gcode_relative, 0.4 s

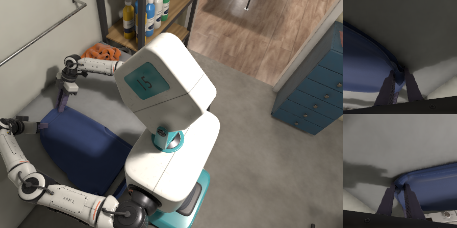R 670 -55 191, 11 54 -83, -92 37 12, 23. L 667 62 191, 12 -55 -83, 92 38 -12, 23. Base. Camera -27 325 1201, 17 -53 -83, -88 -46 12

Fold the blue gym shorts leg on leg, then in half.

T1 G91 G1 X-4.6 Y1.4 Z0.1 A-0.2 B0.1 C0.0 S10.7
T2 G91 G1 X-4.6 Y-2.5 Z-0.7 A-0.1 B0.0 C0.1 S10.5
